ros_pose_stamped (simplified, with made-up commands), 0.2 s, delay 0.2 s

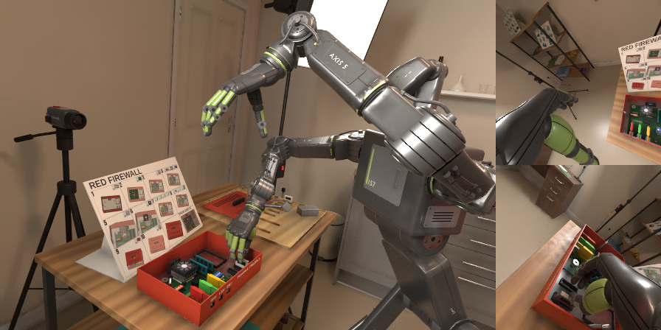R 479 -86 58, 8 8 -99, 68 72 11, 13, tips 15 33 124, 24 61 126, 6 61 125, -10 40 66, -21 39 59. L 578 121 478, 0 0 -100, -100 0 0, 96, tips 15 12 123, 21 -106 124, 4 -106 125, -13 -107 122, -28 -104 102. Base. Camera 708 723 568, -25 -93 -25, -97 23 11
right_pose: {position: {x: 0.4785, y: -0.0860, z: 0.0582}, orientation: {x: 0.368, y: 0.928, z: 0.051, w: 0.022}}
right_gripper: {position: 0.0126}
right_thumb: {thumb_x: 0.0150, thumb_y: 0.0334, thumb_z: 0.1243}
right_index: {index_x: 0.0238, index_y: 0.0611, index_z: 0.1255}
right_middle: {middle_x: 0.0060, middle_y: 0.0608, middle_z: 0.1249}
right_ring: {ring_x: -0.0101, ring_y: 0.0402, ring_z: 0.0657}
right_little: {little_x: -0.0214, little_y: 0.0385, little_z: 0.0594}
left_pose: {position: {x: 0.5780, y: 0.1207, z: 0.4784}, orientation: {x: 0.707, y: -0.707, z: -0.001, w: 0.000}}
left_gripper: {position: 0.0960}
left_thumb: {thumb_x: 0.0151, thumb_y: 0.0120, thumb_z: 0.1231}
left_index: {index_x: 0.0211, index_y: -0.1056, index_z: 0.1242}
left_middle: {middle_x: 0.0040, middle_y: -0.1062, middle_z: 0.1253}
left_ring: {ring_x: -0.0125, ring_y: -0.1069, ring_z: 0.1215}
left_little: {little_x: -0.0281, little_y: -0.1044, little_z: 0.1022}
base: {forward: 0.0000, left: 0.0000, turn_left: 0.000}

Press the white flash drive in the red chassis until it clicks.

right_pose: {position: {x: 0.4759, y: -0.0882, z: 0.0490}, orientation: {x: 0.369, y: 0.928, z: 0.049, w: 0.021}}
right_gripper: {position: 0.0194}
right_thumb: {thumb_x: 0.0168, thumb_y: 0.0266, thumb_z: 0.1255}
right_index: {index_x: 0.0232, index_y: 0.0612, index_z: 0.1256}
right_middle: {middle_x: 0.0060, middle_y: 0.0609, middle_z: 0.1249}
right_ring: {ring_x: -0.0101, ring_y: 0.0402, ring_z: 0.0658}
right_little: {little_x: -0.0212, little_y: 0.0386, little_z: 0.0594}
left_pose: {position: {x: 0.5778, y: 0.1204, z: 0.4785}, orientation: {x: 0.707, y: -0.707, z: -0.001, w: 0.000}}
